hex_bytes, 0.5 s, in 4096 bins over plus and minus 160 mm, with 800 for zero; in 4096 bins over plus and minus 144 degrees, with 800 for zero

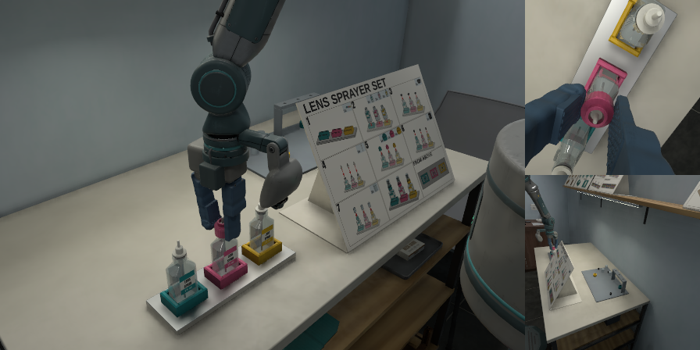R -55 416 580, 0 100 0, 83 0 -56, 27. Base. Camera 532, 0 48 88, 100 1 0

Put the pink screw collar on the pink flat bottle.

7657A28088027FFB72CBC800800800
